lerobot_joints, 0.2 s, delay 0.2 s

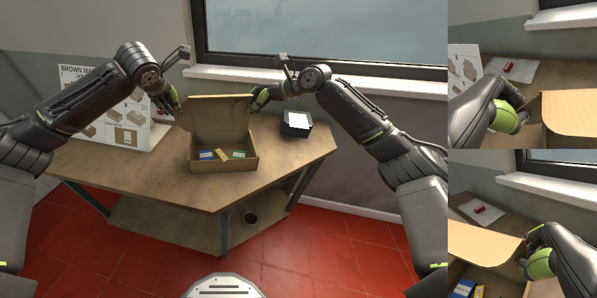R joints 78 36 -58 80 83 -60 44, 620 -86 169, -7 63 -77, 99 14 3, 0, tips 16 43 122, 27 57 125, 4 56 124, -12 53 122, -28 55 109. L joints 89 37 -66 97 54 -91 86, 593 152 182, 17 -30 -94, -88 -47 -1, 0, tips 15 -37 123, 21 -49 124, 4 -49 124, -13 -48 121, -27 -49 109. Torso joints 267. Base. Head 0 44. Camera 106 0 460, 72 0 -69, 0 -100 0
{"right_j1.pos": 78.3, "right_j2.pos": 35.6, "right_j3.pos": -57.9, "right_j4.pos": 80.2, "right_j5.pos": 82.8, "right_j6.pos": -60.0, "right_j7.pos": 43.6, "right_grip.pos": 0, "right_thumb_x.pos": 16.2, "right_thumb_y.pos": 42.7, "right_thumb_z.pos": 121.9, "right_index_x.pos": 26.6, "right_index_y.pos": 56.7, "right_index_z.pos": 125.0, "right_middle_x.pos": 4.1, "right_middle_y.pos": 55.9, "right_middle_z.pos": 123.7, "right_ring_x.pos": -12.2, "right_ring_y.pos": 53.5, "right_ring_z.pos": 121.5, "right_little_x.pos": -27.8, "right_little_y.pos": 55.4, "right_little_z.pos": 109.3, "left_j1.pos": 88.5, "left_j2.pos": 37.0, "left_j3.pos": -66.1, "left_j4.pos": 96.6, "left_j5.pos": 54.5, "left_j6.pos": -90.7, "left_j7.pos": 86.1, "left_grip.pos": 0, "left_thumb_x.pos": 14.6, "left_thumb_y.pos": -37.2, "left_thumb_z.pos": 122.8, "left_index_x.pos": 20.6, "left_index_y.pos": -49.0, "left_index_z.pos": 124.5, "left_middle_x.pos": 3.7, "left_middle_y.pos": -48.6, "left_middle_z.pos": 124.2, "left_ring_x.pos": -12.7, "left_ring_y.pos": -47.7, "left_ring_z.pos": 121.2, "left_little_x.pos": -27.5, "left_little_y.pos": -49.1, "left_little_z.pos": 109.2, "t1.pos": 266.7, "forward.pos": 0.0, "left.pos": 0.0, "turn_left.pos": 0.0, "pan.pos": 0.0, "tilt.pos": 43.5}

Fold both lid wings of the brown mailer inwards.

{"right_j1.pos": 78.3, "right_j2.pos": 35.4, "right_j3.pos": -58.0, "right_j4.pos": 80.4, "right_j5.pos": 82.9, "right_j6.pos": -60.1, "right_j7.pos": 43.5, "right_grip.pos": 0, "right_thumb_x.pos": 17.2, "right_thumb_y.pos": 73.7, "right_thumb_z.pos": 104.5, "right_index_x.pos": 19.6, "right_index_y.pos": 37.7, "right_index_z.pos": 116.0, "right_middle_x.pos": 4.4, "right_middle_y.pos": 48.4, "right_middle_z.pos": 120.2, "right_ring_x.pos": -12.2, "right_ring_y.pos": 54.2, "right_ring_z.pos": 121.5, "right_little_x.pos": -27.8, "right_little_y.pos": 55.4, "right_little_z.pos": 109.4, "left_j1.pos": 88.5, "left_j2.pos": 33.1, "left_j3.pos": -66.5, "left_j4.pos": 99.3, "left_j5.pos": 50.1, "left_j6.pos": -100.3, "left_j7.pos": 105.4, "left_grip.pos": 0, "left_thumb_x.pos": 17.7, "left_thumb_y.pos": -70.2, "left_thumb_z.pos": 104.8, "left_index_x.pos": 18.6, "left_index_y.pos": -26.4, "left_index_z.pos": 111.6, "left_middle_x.pos": 4.9, "left_middle_y.pos": -39.5, "left_middle_z.pos": 119.1, "left_ring_x.pos": -11.4, "left_ring_y.pos": -43.5, "left_ring_z.pos": 119.7, "left_little_x.pos": -27.5, "left_little_y.pos": -49.2, "left_little_z.pos": 109.2, "t1.pos": 266.4, "forward.pos": 0.2, "left.pos": 0.0, "turn_left.pos": 0.0, "pan.pos": 0.0, "tilt.pos": 43.5}
